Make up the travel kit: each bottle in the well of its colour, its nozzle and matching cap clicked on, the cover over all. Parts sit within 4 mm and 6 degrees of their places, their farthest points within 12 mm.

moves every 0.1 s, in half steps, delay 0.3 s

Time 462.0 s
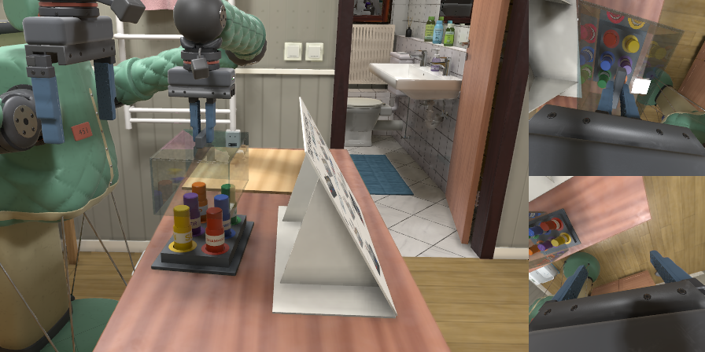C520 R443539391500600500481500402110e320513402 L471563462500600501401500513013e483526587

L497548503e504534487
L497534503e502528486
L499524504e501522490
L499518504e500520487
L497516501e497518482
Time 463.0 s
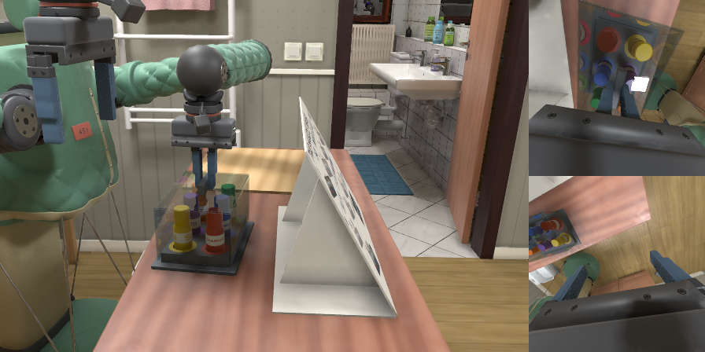C520 R443539391500600500481500402110e320513402 L471585462500600501401499513013e487537587

hold
hold
L499496502500500500500
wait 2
L497496503
hold
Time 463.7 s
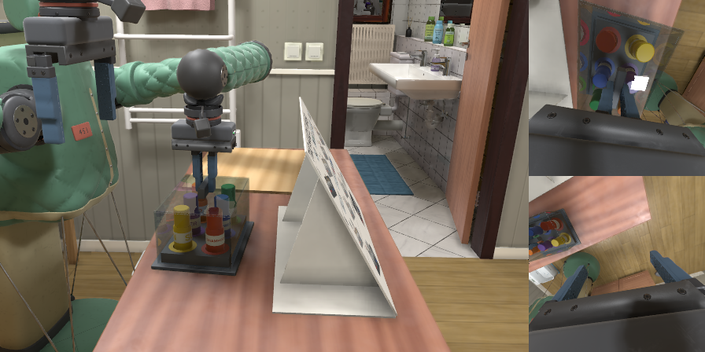C520 R443539392500600500481500402110e320513402 L471586462500600500401500513013e487538588

hold
hold
hold
hold
L499496502500500500521
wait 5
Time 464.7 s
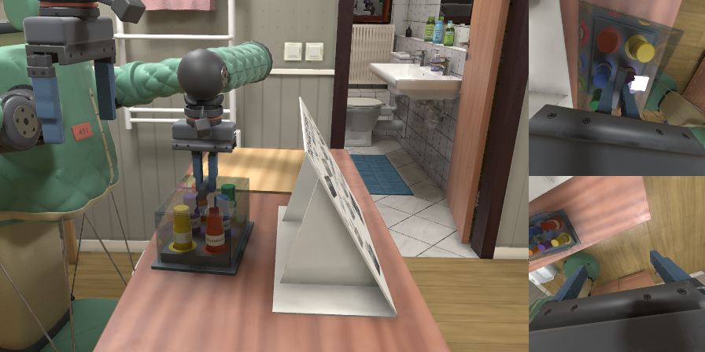C520 R443539392500600500481500402110e320513402 L471586462500600500401500513023e487538588

L497492503
L497482503502500501500
L497464503
L497444501
L499430502
L499422502e483468486
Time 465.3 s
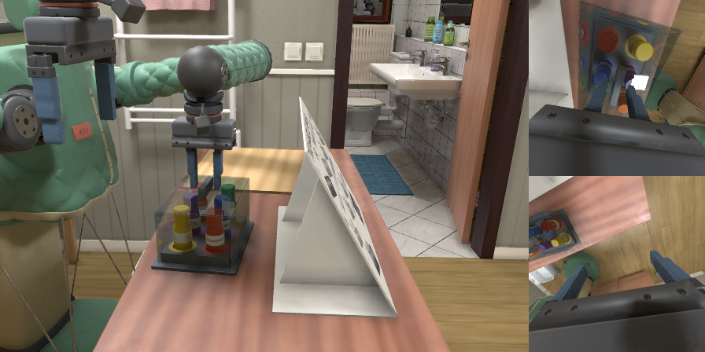C520 R443539392500600500481500402110e320513402 L471585462499600501401499513034e487537587

L499434504e484472484
L497450503e486480485
L499472502
L499488502
hold
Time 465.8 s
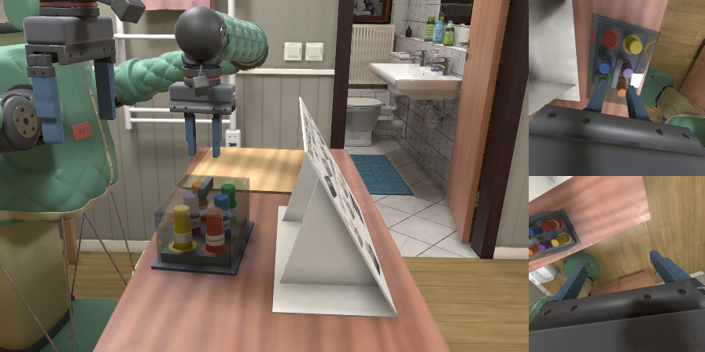C520 R443539392500600500481500402110e320513402 L471568462499600501401499513034e484529587

hold
hold
hold
hold
hold
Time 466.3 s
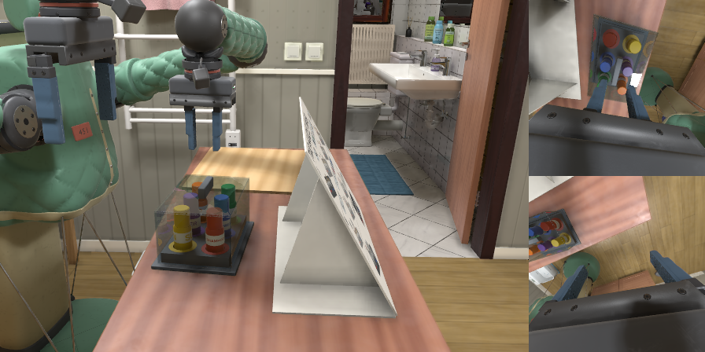C520 R443539392500600500481500402110e320513402 L471566462499600501401499513034e483527587

hold
hold
hold
hold
hold
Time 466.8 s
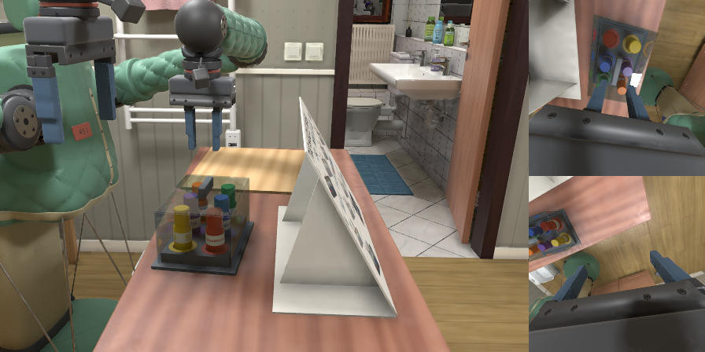C520 R443539392500600500481500402110e320513402 L471566462499600501401499513034e483527587

done
